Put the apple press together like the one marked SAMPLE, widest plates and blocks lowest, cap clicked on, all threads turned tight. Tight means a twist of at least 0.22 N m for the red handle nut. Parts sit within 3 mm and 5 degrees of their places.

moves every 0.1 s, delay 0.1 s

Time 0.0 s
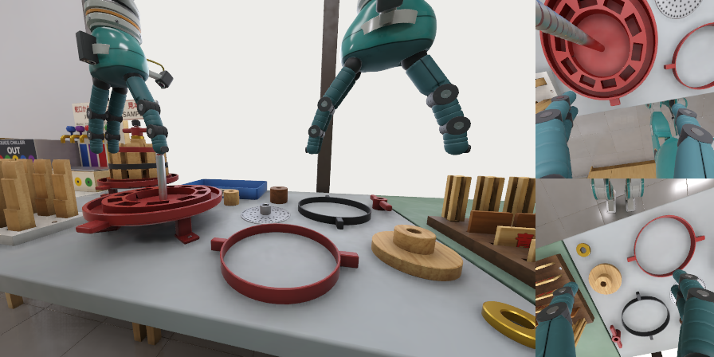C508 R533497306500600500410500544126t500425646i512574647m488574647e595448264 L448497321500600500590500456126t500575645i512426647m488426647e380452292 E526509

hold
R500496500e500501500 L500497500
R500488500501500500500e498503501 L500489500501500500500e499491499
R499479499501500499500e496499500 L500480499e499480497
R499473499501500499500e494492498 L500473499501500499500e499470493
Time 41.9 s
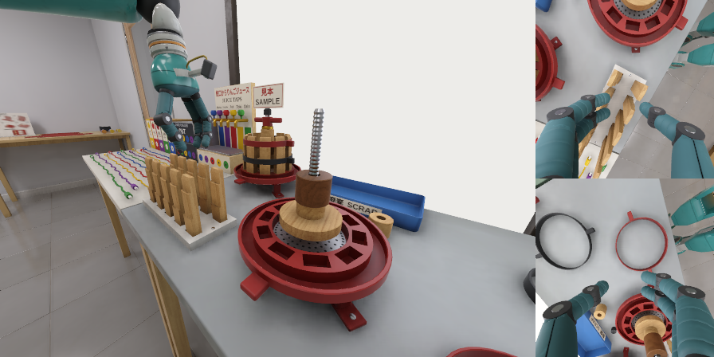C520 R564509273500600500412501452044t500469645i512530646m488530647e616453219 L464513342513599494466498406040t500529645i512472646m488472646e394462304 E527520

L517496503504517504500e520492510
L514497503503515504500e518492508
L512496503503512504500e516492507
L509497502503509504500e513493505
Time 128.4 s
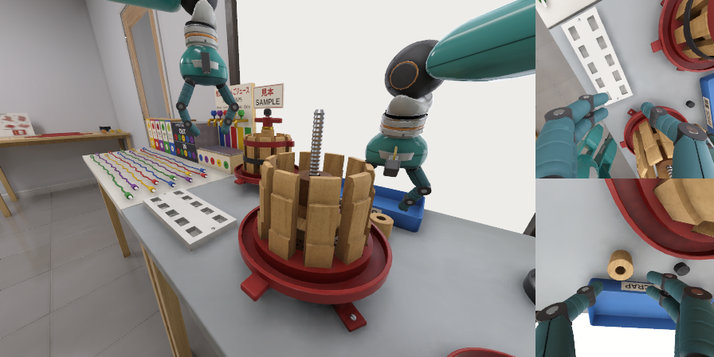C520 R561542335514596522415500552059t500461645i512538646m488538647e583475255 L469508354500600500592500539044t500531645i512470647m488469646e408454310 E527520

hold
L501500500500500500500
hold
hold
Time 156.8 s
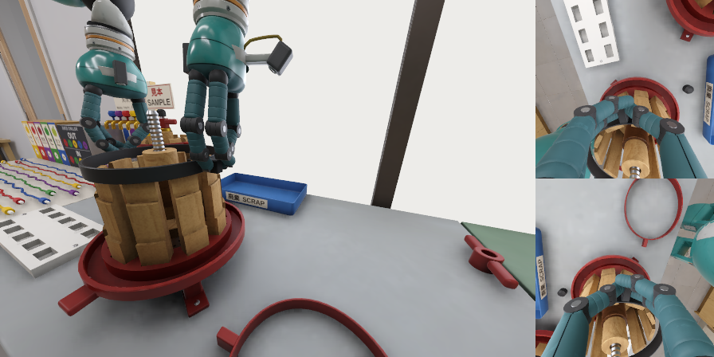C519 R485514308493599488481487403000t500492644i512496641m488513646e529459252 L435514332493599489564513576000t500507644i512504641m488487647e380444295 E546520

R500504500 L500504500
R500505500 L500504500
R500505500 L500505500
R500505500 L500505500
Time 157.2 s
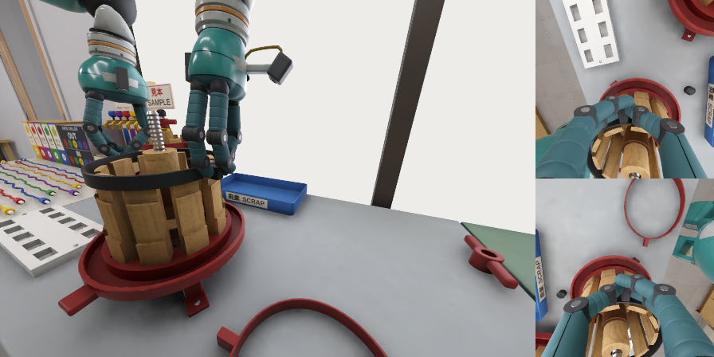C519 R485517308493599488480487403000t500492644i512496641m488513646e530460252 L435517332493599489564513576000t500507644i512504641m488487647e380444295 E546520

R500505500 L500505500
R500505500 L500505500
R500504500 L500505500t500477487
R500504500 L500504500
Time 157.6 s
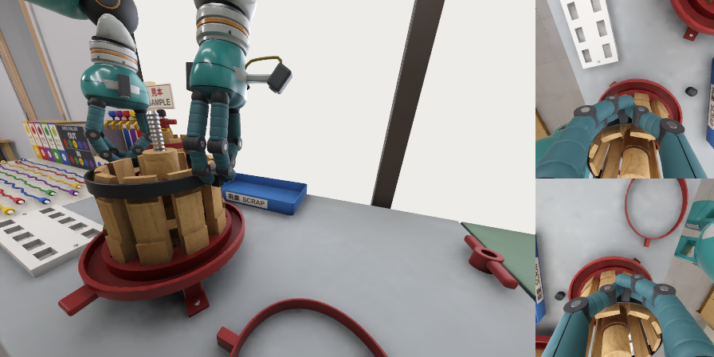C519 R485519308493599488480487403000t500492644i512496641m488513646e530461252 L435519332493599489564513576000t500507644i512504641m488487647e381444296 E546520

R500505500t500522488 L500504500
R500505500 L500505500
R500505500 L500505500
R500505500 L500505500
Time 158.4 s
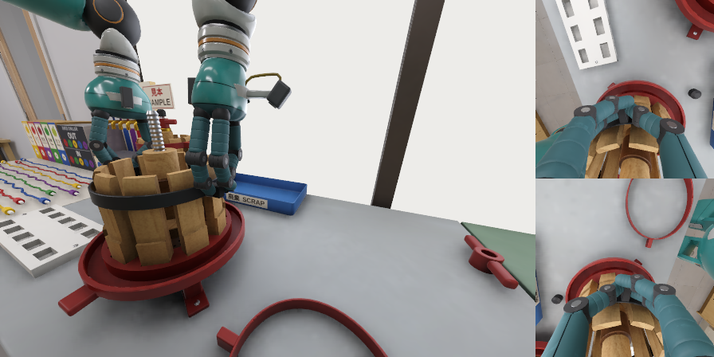C519 R485523308493599488480487403000t500492644i512496641m488513646e530463253 L435523333493599489564513576000t500507644i512504641m488487647e381444297 E546520

L500499499
R500501500 L500500499
R500508500 L500507500
R500516500 L500516500
R500521500 L500521500
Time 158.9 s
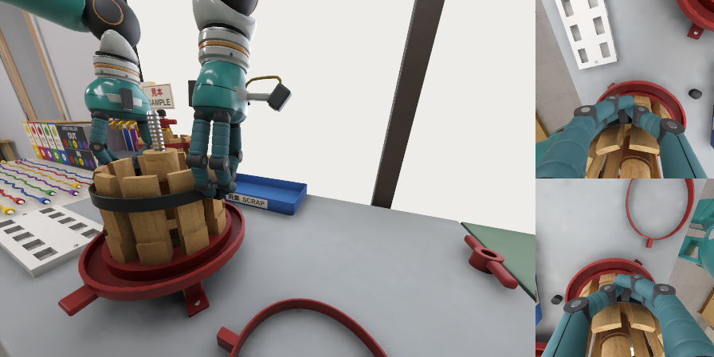C519 R485524308493599488480487403000t500492644i512496641m488512646e530464253 L435524332493599489564513576000t500507644i512504641m488487647e381444297 E546520

R500521500 L500521500m500533479e503504507
R500516500 L500516500
R500511500 L500511500
R500506500 L500506499
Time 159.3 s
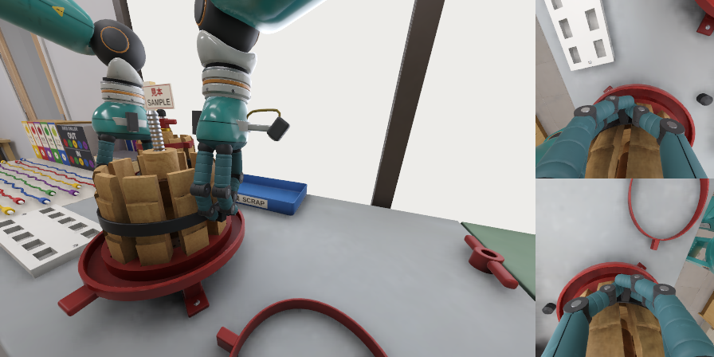C519 R485533308492599488480487403000t500492644i512496641m488512646e530470253 L435533332493599489564513576000t500507644i512504641m488487647e383445300 E546520

hold
hold
R500501500500500501500t500513494i500494496m500480490 L500500500t500487493i500507496m500520490
Rt500501500i500499500m500498500 Lt500499500i500501500m500502500
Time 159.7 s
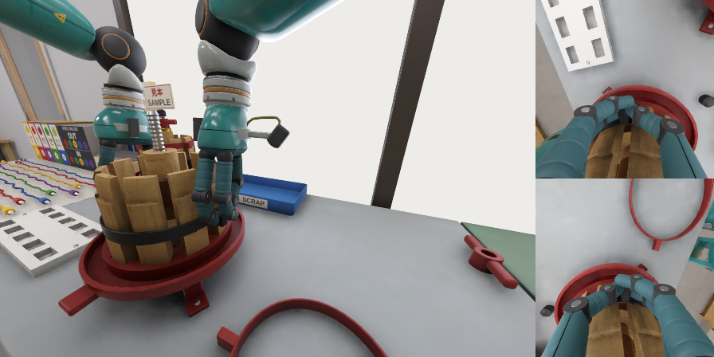C519 R485534308493599488480487403000t500492644i512496641m488512646e530470253 L435534332493599489564513576000t500507644i512504641m488487647e383445301 E546520

Rt500499500i500501500m500501500 Lt500501500i500499500m500499500
Rt500497500i500502500m500502500 Lt500502500i500498500m500498500
Rt500497499i500503499m500503499 Lt500503499i500497499m500497499
Rt500493500i500512502m500506500 Lt500507500i500488501m500494499
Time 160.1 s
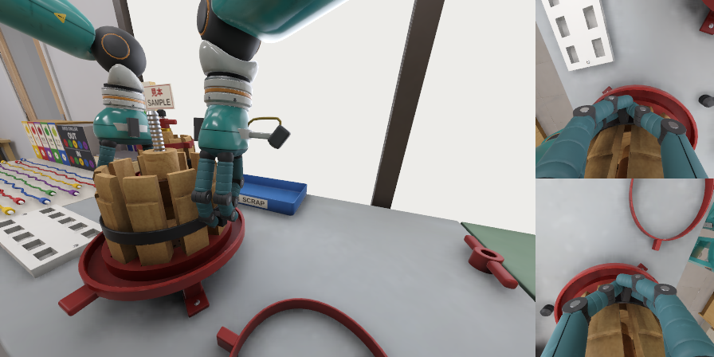C519 R485534308492599488481487403000t500490644i512498641m488515647e531470253 L435534332493599489563513576000t500510645i512502642m488485647e383445301 E546520

Rt500491501i500517504m500508500 Lt500510501i500483504m500492500
Ri500517504m500504500 Li500483504m500495500
Rt500495501i500512503m500501500 Li500488503m500499500
Ri500507502m500498500 Lt500503500i500493502m500502500
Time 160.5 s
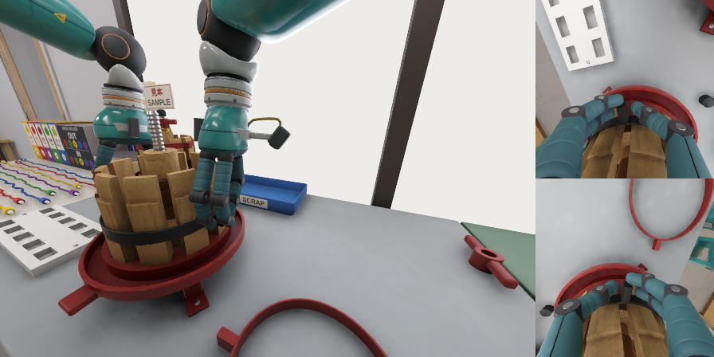C519 R485534308492599488480487403018t500482645i512512644m488522647e531470253 L435534332493599489563513576019t500518645i512488645m488478647e383445301 E546520

R502495499 L499496501
R506487499i500502501m500499500e508488500 L496489504t500501500
R512477497t500498500i500503500m500502500e515482499 L493479508t500508500i500491500m500493500
R519469494501500499500i500503500 L491471511t500510500i500489500m500490500
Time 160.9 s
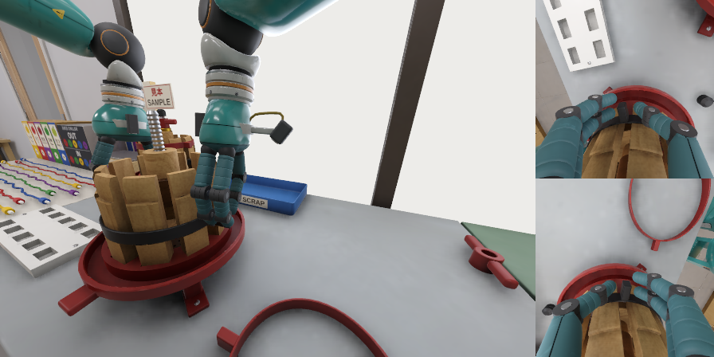C519 R486532308492599488480487403023t500479645i512519646m488520647e532468253 L434532333493599489563513576024t500521645i512481646m488480647e382445299 E546520

R525461488t500498500 L497463513501498500500t500509500i500490500
R529456482502500498500 L513458512502494499500
R530453478504500498500e541466485 L526455510503491499500
R529452476504499497500 L531454509503490499500
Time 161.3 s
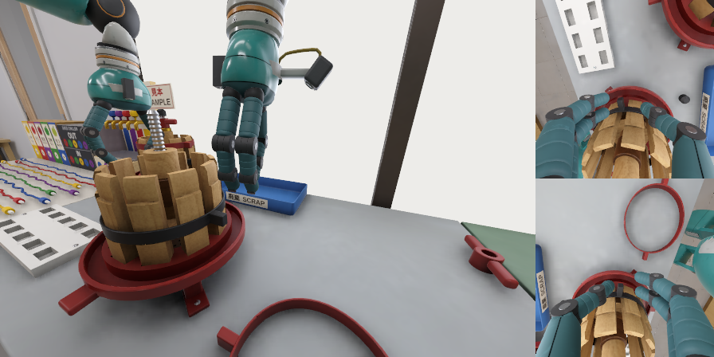C519 R498513302494600492480491402028t500477645i512522646m488522647e551454248 L436514339495599491559510580044t500531645i512470646m488470647e382444299 E546520

R529452476504499497500 L533454508503490499500
R528454477503500497500 L535457507504489498500
R525459480502500498500 L538461505504489498500
R518469485502499498500e516481484 L541467500503490499500
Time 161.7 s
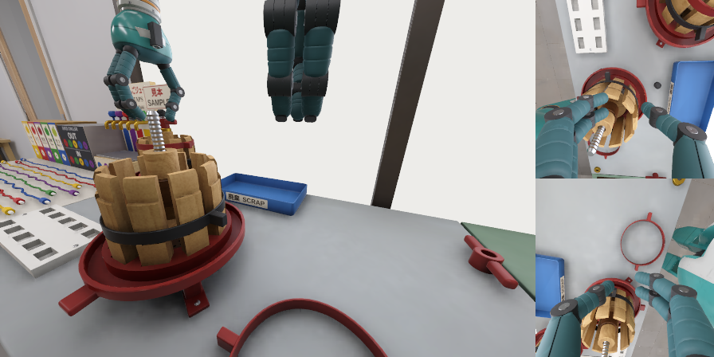C519 R509495293498600498480498402028t500477645i512522646m488522647e562444241 L449496342498600495547505588045t500532645i512469646m488470647e387444305 E546520

R511481490e509486489 L539476497503491499500
R505492496 L530487495502493499500
L519495495501496499500
L508500497
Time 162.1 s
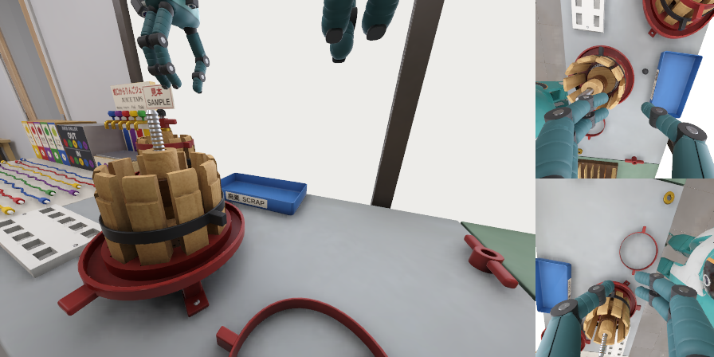C519 R514485288500600500481500402028t500477645i512522646m488522647e567438236 L465485341500600499535501594045t500532645i512469646m488470647e397444316 E546520

L502500499
hold
hold
B499501502
B497506507
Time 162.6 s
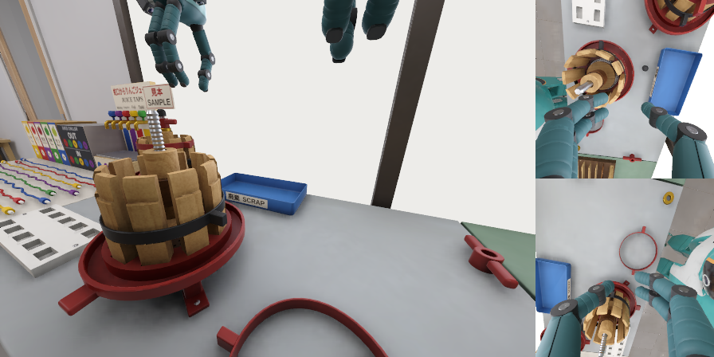C519 R514485288500600500481500402028t500477645i512522646m488522647e567438236 L467485340500600499534501594045t500532645i512469646m488470647e399444317 E546520

B495513515
B492520523
L497501502500500500500 B488525530
B486529535
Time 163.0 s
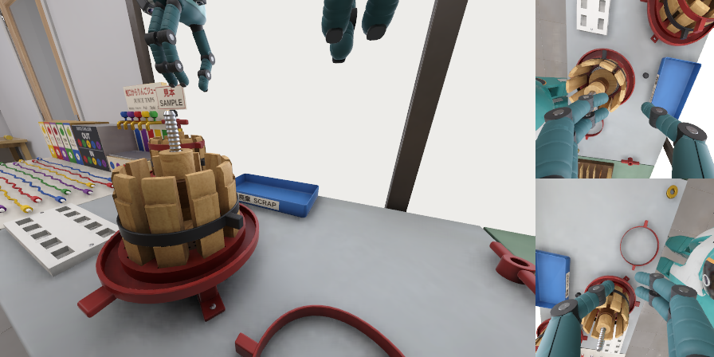C519 R514485288500600500481500402028t500477645i512522646m488522647e566438236 L467485340500600499534501594045t500532645i512469646m488470647e398444317 E546520

B485532538
B485533539
B485532538
B487529535
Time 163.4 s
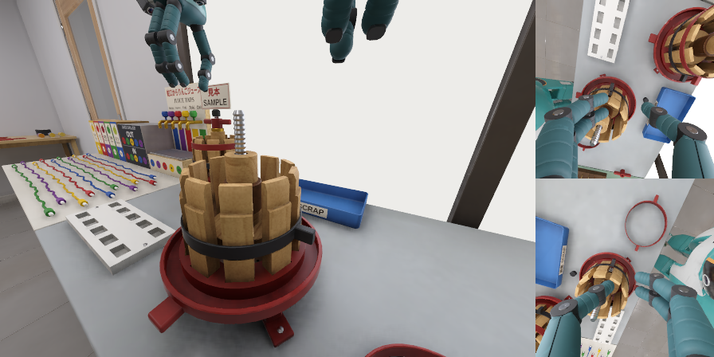C519 R514485288500600500481500402028t500477645i512522646m488522647e565438238 L467485340500600499534500594045t500532645i512469646m488470647e395444316 E546520

B489525530
B491519524
L502500499 B494513516
B497506508
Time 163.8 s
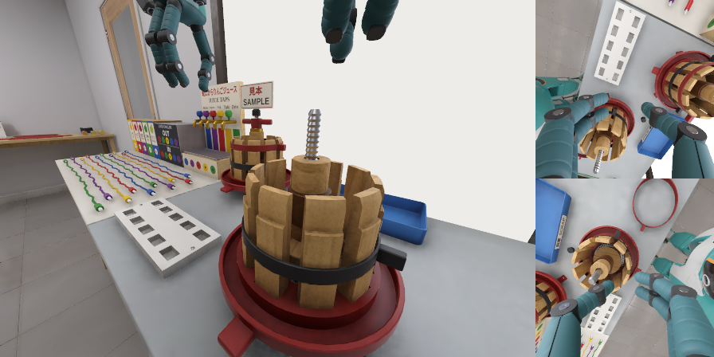C519 R514485288500600500481500402028t500477645i512522646m488522647e566438236 L467485340500600499534501594045t500532645i512469646m488470647e398444316 E546520

hold
hold
hold
hold
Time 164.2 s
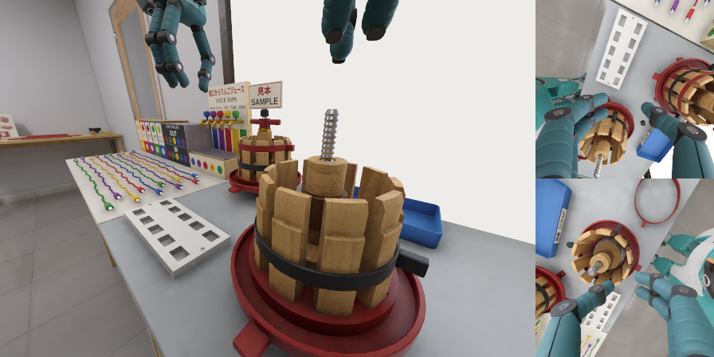C519 R514485288500600500481500402028t500477645i512522646m488522647e567438236 L467485340500600499534501594045t500532645i512469646m488470647e398444317 E546520

hold
hold
hold
hold
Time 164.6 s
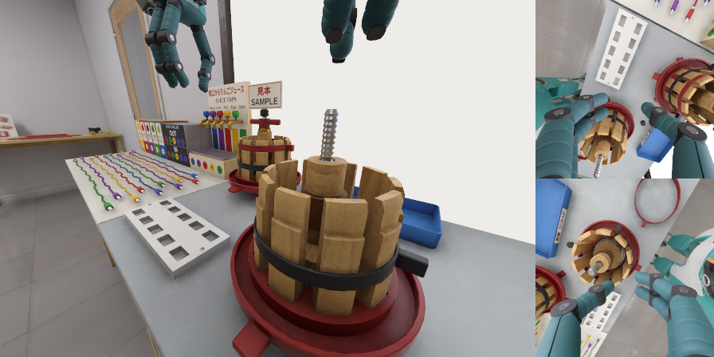C519 R514485288500600500481500402028t500477645i512522646m488522647e567438236 L467485340500600499534501594045t500532645i512469646m488470647e399444317 E546520

E489502
E466506
E444510
E436512
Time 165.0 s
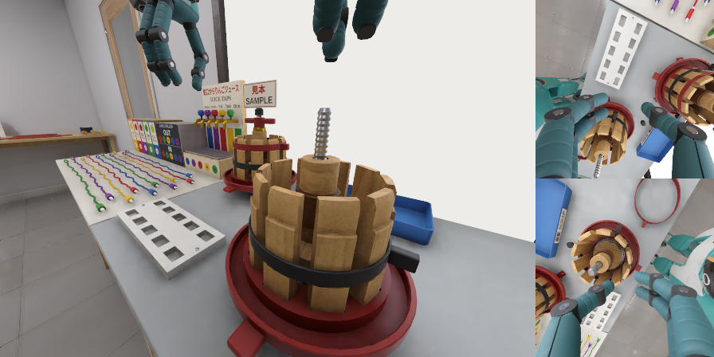C520 R512485289500600500486500401028t500477645i512522646m488522647e566438239 L462485338500600499529501596045t500532645i512469646m488470647e395444312 E543520

E451509
hold
hold
hold
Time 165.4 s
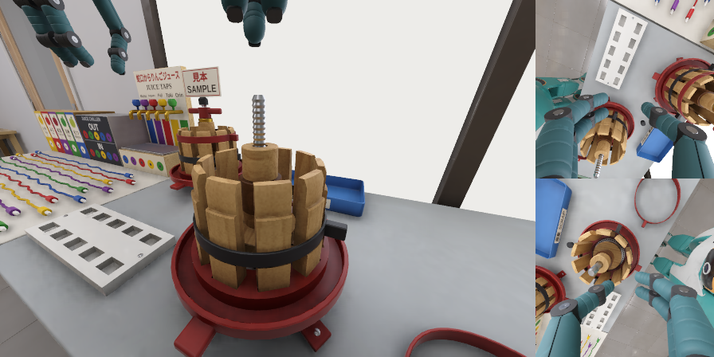C522 R498484290500600500508500400028t500477645i512522646m488522647e562437253 L438484327500600499507501600045t500532645i512469646m488470647e378443286 E530522

hold
hold
hold
R509507495500501500500 L507500491500501500500t500498500i500502500m500503500
R520515490500502500500 L516500479500503500500t500495500i500505500m500505500
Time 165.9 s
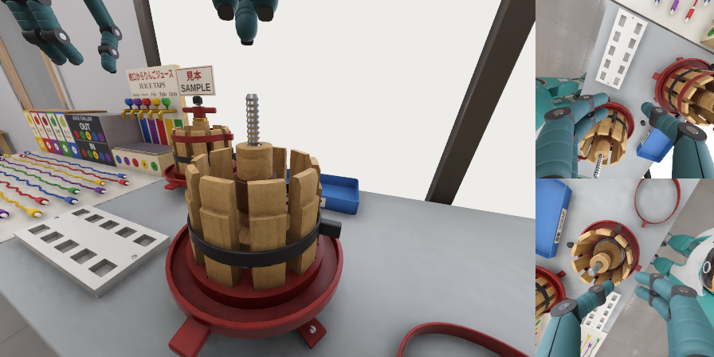C522 R497484289500600500509500400028t500477645i512522646m488522647e562437254 L437484326500600499506501600045t500532645i512469646m488470647e378443285 E530523

R533524484500503500500 L527500467500505500500m500505500
R541530479500504500500e545515486 L535499459500506500500t500495500i500505500m500505500
R545534476500505500500e548516481 L538500454500507500500t500495500i500505500m500504500
R545535476500505500500e547518478 L538500452500507500500t500496499i500503499m500503499
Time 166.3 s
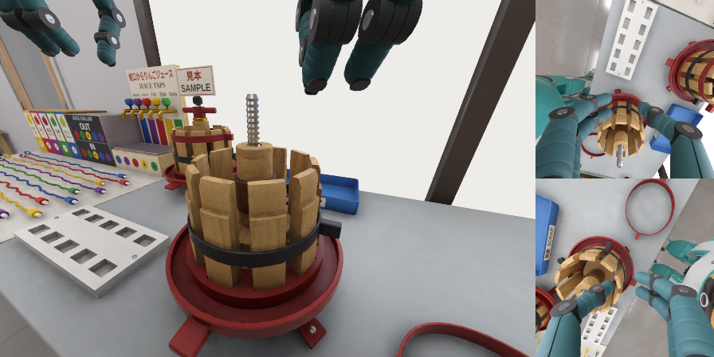C522 R512496282500600500504500400028t500477645i512522646m488522647e577442250 L450484311500600500514500599034t500526645i512475646m488476647e380443287 E530523

R545536476499504500500e545520475 L538500453499508500500t500489497i500509498m500509498
R545535477499504500500e542519471 L539500454499508500500t500497499i500502499m500503499
R546534477500505500500 L540500454499508500500t500493498i500506499m500506499
R546535476500505500500 L542501455499508500500t500505502i500497501m500497501
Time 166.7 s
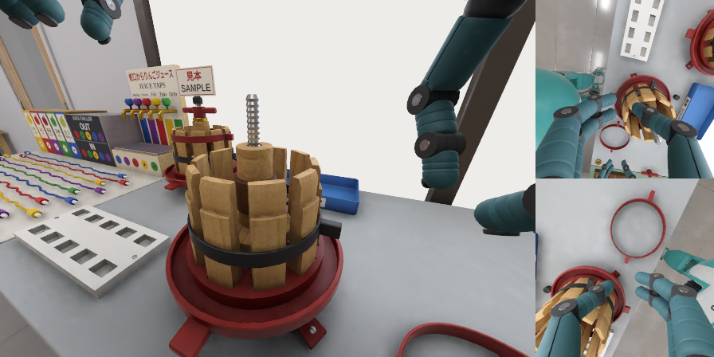C522 R534513270500600500496500400028t500477645i512522646m488522647e601453235 L469484287500600500527500596020t500518644i512481645m488482645e397439302 E530523

R546535476500504500500 L546503461499507499500e565486527
R546535476499504499500 L548508468499506499500m500496501
R545534476499505499500 L546522479500507500500
R545534476500505500500 L543537489500508500500
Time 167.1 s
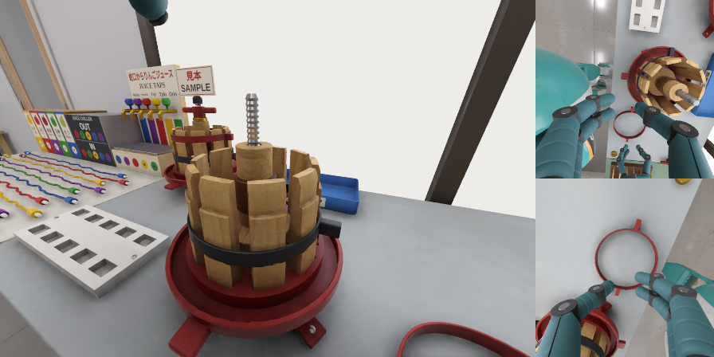C522 R555529260500600500489500401028t500477645i512522646m488522647e615461217 L489489273499600500537500593027t500523645i512478646m488479646e426435313 E530523

R544535477500504500500e520510452 L538547496499508499500
R540533479500504500500 L534550499499508499500
R528528485500503500500 L531552500500508499500
R517523491 L531553500500507499500
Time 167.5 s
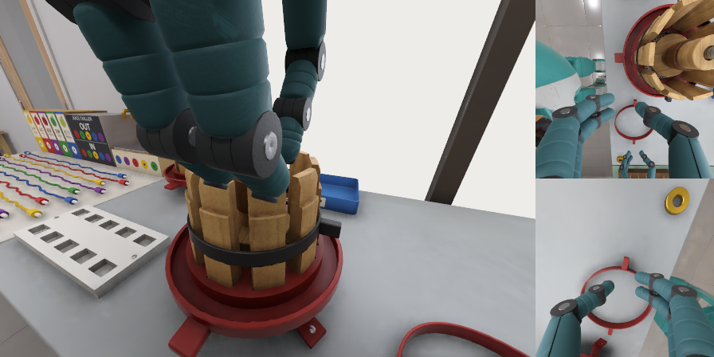C522 R571543251499600500484500401028t500477645i512522646m488522647e622466199 L505510272499600500548501588028t500523646i512478646m488479646e447448318 E530523

R507514497 L532553501500507499500e534532502
L531552501500507499500
L530552500500508499500
L528550500500507499500
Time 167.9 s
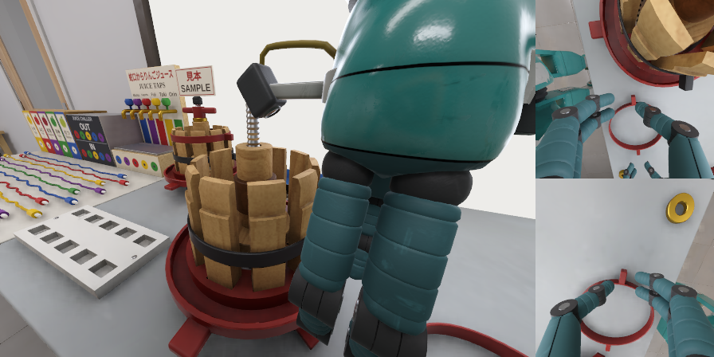C522 R573546250500600500483500401028t500477645i512522646m488522647e622467197 L517530271499600499556501583028t500523646i512478646m488479646e458458318 E530523

R500500500 L520540501501505499500
L510528501
L503515501
hold
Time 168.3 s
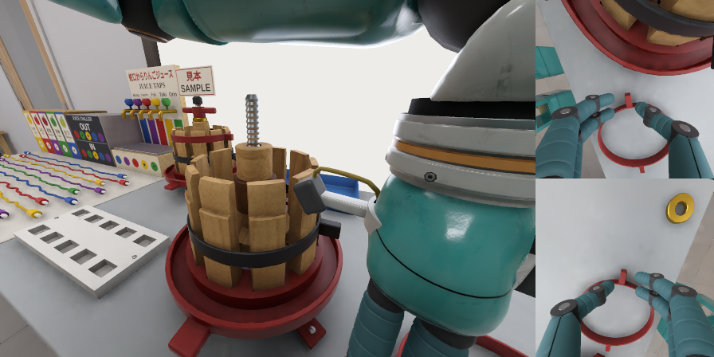C522 R573546250500600500483500401028t500477645i512522646m488522647e622467197 L524546271500600500561500579028t500523646i512478646m488479646e467471316 E530523

hold
hold
L500500500
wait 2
R501507501 L503507501
R503514502500501499500t500504500i500496500m500496500 L506514503500501500500t500496500i500503500m500504500
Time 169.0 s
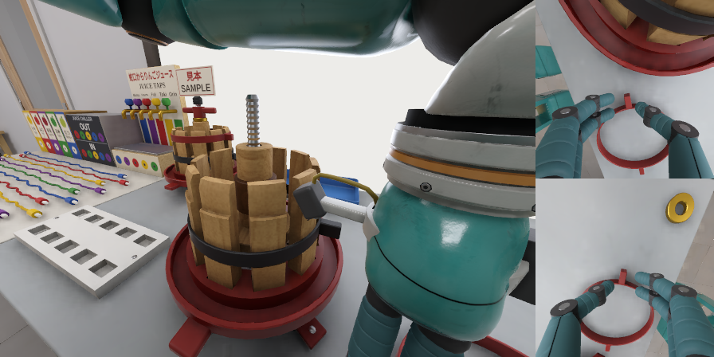C522 R573547250500600500483500401028t500477645i512522646m488522647e622467197 L524546271500600500561500579028t500523646i512478646m488479646e467471317 E530523

R503520502t500505500m500495500 L505519503t500495500i500504500
R502520502t500505500i500496500m500495500 L504520502t500495500m500505500
R500517501t500505500i500496500m500495500 L502518500t500495500i500504500m500505500
R500513500t500505500i500496500m500495500 L500513500t500495500i500504500m500505500
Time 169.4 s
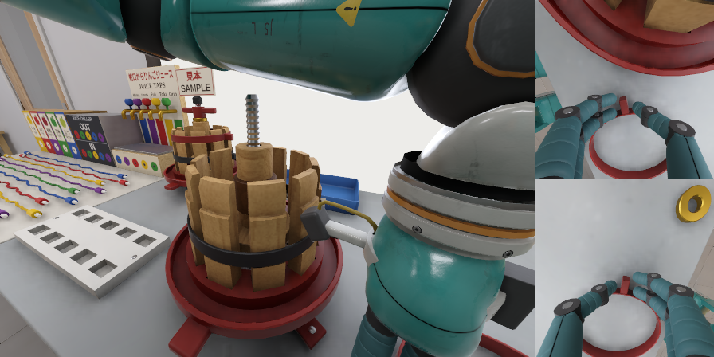C522 R574555251500600500483500402019t500482645i512518646m488517647e622473199 L526555272500600500562500579019t500518645i512482646m488483646e469478315 E530523

R500507500t500505500i500496500m500495500 L500507500t500495500m500505500
Rt500505500i500496500m500495500 Lt500495500i500504500m500505500
R500500500t500505500i500496500m500495500 Lt500495500i500504501m500502500
Rt500505500i500496500m500500499 Lt500495500m500499500
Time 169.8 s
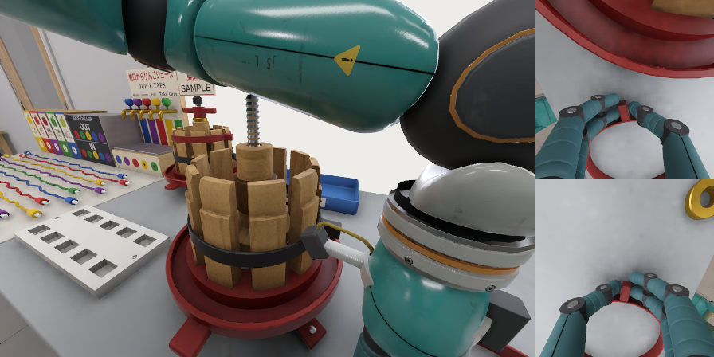C522 R574558251500600500483500402009t500487645i512514646m488513647e622474199 L527558272500600500562500579010t500513646i512485646m488487647e469479315 E530523

Rt500499500i500496500m500500499 Lt500500499i500505501
Ri500495500 Li500506500
Li500506499
Ri500495500 Lt500494498i500505498m500505498
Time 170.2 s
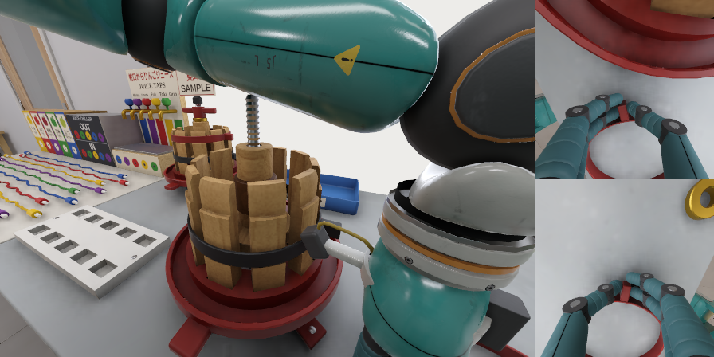C522 R574558251500600500483500402007t500488646i512509646m488514647e622474199 L527558272500600500562500579007t500512645i512490647m488486647e469479315 E530523

Rt500507497i500497498m500495498 Lt500482492i500512493m500515494
Rt500519491i500488494m500486494 Lt500477488i500516491m500519492
Rt500529483i500481489m500478489 Li500512493m500520491
Rt500528482i500482489m500474487 Lt500479488i500509496m500522490
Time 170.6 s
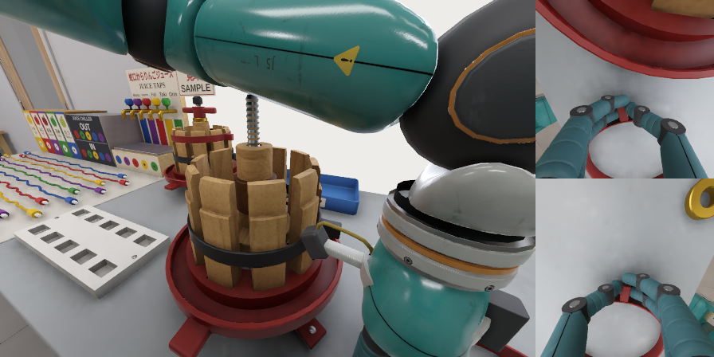C522 R574558251500600500483500402000t500491644i512501643m488513646e622474199 L526558272500600500562500579000t500507644i512500643m488486647e469479315 E530523

R500498500t500527483i500485491m500473486 L500498500t500475484i500510495m500526487
R500490500m500472486 L500490501t500473482i500512494m500528485
R501480500 L500480501e499484502
R502471499i500488493 L501471499499500500500t500474483i500515491e499479502
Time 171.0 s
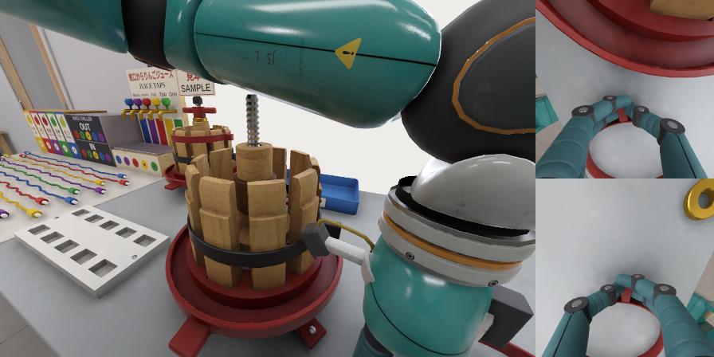C522 R574555251500600500483500401000t500493643i512497641m488514647e622472198 L527555272500600500562500578000t500506643i512501643m488486647e469476316 E530523

R503464498499500501500t500525484m500471485 L502464498498500501500
R504454497498500501500 L503454498498500501500
R505446497497501501500 L505446498497499502500
R506442496496501502500 L505442497497499502500
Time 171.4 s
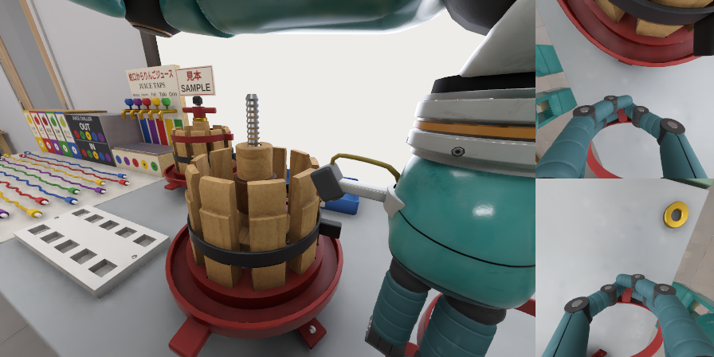C522 R575540250500600499483499401000t500493643i512497642m488514647e622464195 L528540272500600498562502578000t500506643i512502642m488486647e468468316 E530523

R506441496496500502500e497469488 L506442496497500502500
R506440496496500501500 L506441496496500502500
R505441497496501501500 L505441498496500501500
R500442502496501502500 L500442502497499501500
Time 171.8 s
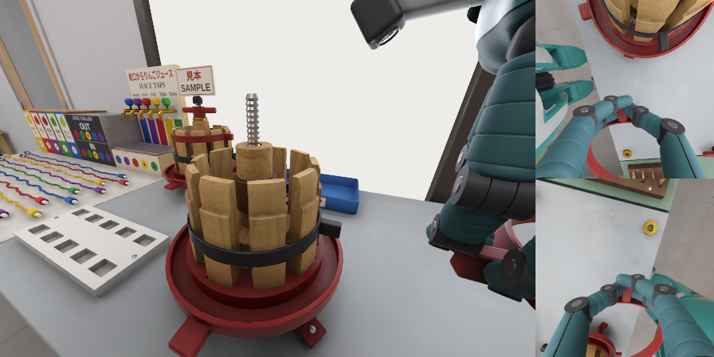C522 R577514248498600494483493402000t500493643i512497642m488514647e621451190 L530514270497600493562508578000t500506643i512502642m488486647e469454315 E530523

R493445508496500502500 L492446508497499502500
R478458519e489482532 L478458519497500502500
R465472530e484484546 L465472530t500475485i500513492m500529485
R457487537e480490554 L457487537
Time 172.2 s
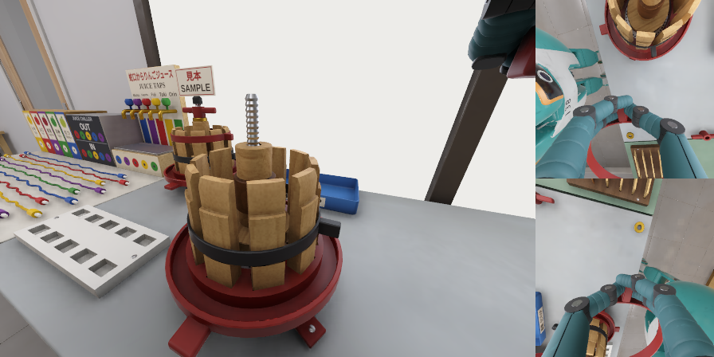C522 R571490254495599489483488402000t500493643i512497641m488514647e616441203 L524490275495599488562513577000t500506643i512502642m488486647e458443315 E530523

R455495539e476494555 L455496538
R455500538t500524485m500470484e473497553 L455501538
R455500538e469497549 L455500538
R455500538e465497546 L454500537
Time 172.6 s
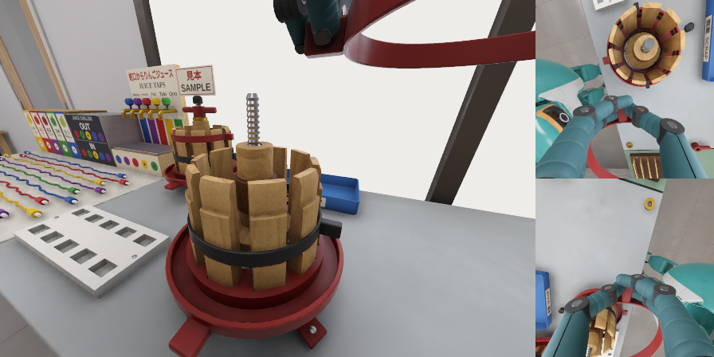C522 R554488268496599488483488402000t500493643i512497641m488514647e608440220 L507488290495599488562513577000t500506643i512502642m488486647e440445318 E530523

R455501538e462498542 L455501537500499501500
R459507536e463502537 L459506535
R464513532e466506531 L463512531m500530484
R471522526e473511526 L470521525
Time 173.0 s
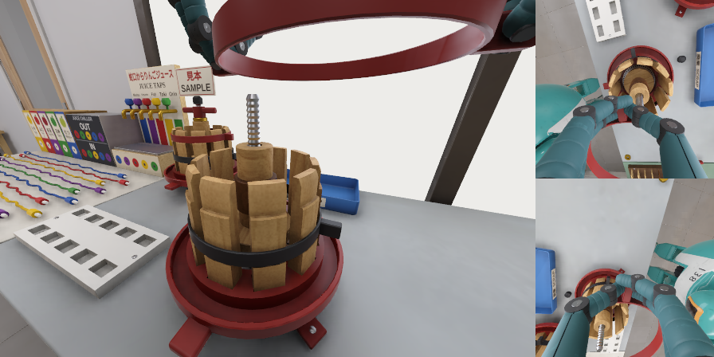C522 R533490286496599488483487402000t500493644i512497641m488514647e588440243 L486490308495599488562513578000t500506643i512502642m488486647e414449314 E530523

R476528521e478514521 L476527520
R481531518e483517517 L481530516
R485528514e486515513 L484528513
R491527508e493514508 L491526507
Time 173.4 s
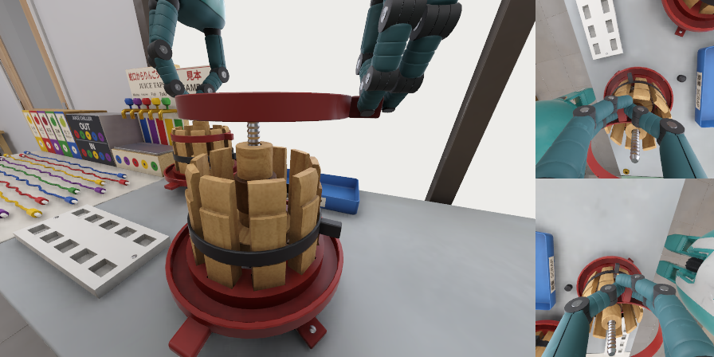C522 R524500294496599488483488402000t500493643i512497641m488514647e580445249 L476500316494599488562513578000t500506643i512502642m488486647e406453312 E530523

R497522502e499511504 L497521502
R500512500e501506501 L500512500
Rt500524486m500469483e501502500
hold
